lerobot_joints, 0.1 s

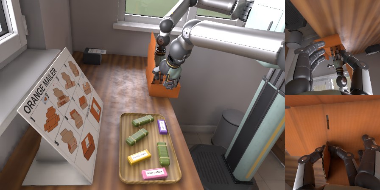R joints 97 28 -122 93 -66 1 61, 543 -202 822, 2 -10 -100, -7 99 -10, 0, tips 0 -21 143, 23 82 143, 0 -7 140, -23 81 143. L joints 88 50 -94 102 -56 17 -52, 546 112 950, 4 -57 -82, 94 -25 22, 40, tips 0 30 145, 23 -28 147, 0 -28 147, -23 -28 146. Torso joints 728. Base. Camera 701 893 1336, -7 -85 -52, -99 1 12
{"right_j1.pos": 96.9, "right_j2.pos": 28.2, "right_j3.pos": -121.8, "right_j4.pos": 93.3, "right_j5.pos": -65.5, "right_j6.pos": 0.8, "right_j7.pos": 60.6, "right_grip.pos": 0, "right_thumb_x.pos": 0.0, "right_thumb_y.pos": -20.9, "right_thumb_z.pos": 143.1, "right_index_x.pos": 23.0, "right_index_y.pos": 82.1, "right_index_z.pos": 142.8, "right_middle_x.pos": 0.0, "right_middle_y.pos": -7.0, "right_middle_z.pos": 140.3, "right_ring_x.pos": -23.0, "right_ring_y.pos": 80.8, "right_ring_z.pos": 143.5, "left_j1.pos": 88.5, "left_j2.pos": 49.6, "left_j3.pos": -93.9, "left_j4.pos": 102.3, "left_j5.pos": -55.5, "left_j6.pos": 16.5, "left_j7.pos": -52.0, "left_grip.pos": 32, "left_thumb_x.pos": 0.0, "left_thumb_y.pos": 29.7, "left_thumb_z.pos": 145.0, "left_index_x.pos": 23.0, "left_index_y.pos": -28.2, "left_index_z.pos": 146.9, "left_middle_x.pos": 0.0, "left_middle_y.pos": -27.8, "left_middle_z.pos": 146.7, "left_ring_x.pos": -23.0, "left_ring_y.pos": -27.6, "left_ring_z.pos": 146.3, "t1.pos": 728.3, "forward.pos": 0.0, "left.pos": 0.0, "turn_left.pos": 0.0}

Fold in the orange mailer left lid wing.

{"right_j1.pos": 96.2, "right_j2.pos": 26.6, "right_j3.pos": -122.7, "right_j4.pos": 92.4, "right_j5.pos": -66.3, "right_j6.pos": 0.4, "right_j7.pos": 60.7, "right_grip.pos": 0, "right_thumb_x.pos": 0.0, "right_thumb_y.pos": 0.2, "right_thumb_z.pos": 133.9, "right_index_x.pos": 23.0, "right_index_y.pos": 78.4, "right_index_z.pos": 144.7, "right_middle_x.pos": 0.0, "right_middle_y.pos": -30.5, "right_middle_z.pos": 121.6, "right_ring_x.pos": -23.0, "right_ring_y.pos": 78.4, "right_ring_z.pos": 144.7, "left_j1.pos": 84.5, "left_j2.pos": 48.6, "left_j3.pos": -91.0, "left_j4.pos": 89.5, "left_j5.pos": -52.3, "left_j6.pos": 26.6, "left_j7.pos": -48.5, "left_grip.pos": 32, "left_thumb_x.pos": 0.0, "left_thumb_y.pos": 29.9, "left_thumb_z.pos": 145.0, "left_index_x.pos": 23.0, "left_index_y.pos": -28.3, "left_index_z.pos": 146.9, "left_middle_x.pos": 0.0, "left_middle_y.pos": -27.9, "left_middle_z.pos": 146.6, "left_ring_x.pos": -23.0, "left_ring_y.pos": -26.8, "left_ring_z.pos": 146.2, "t1.pos": 727.8, "forward.pos": -0.1, "left.pos": 0.0, "turn_left.pos": 0.0}
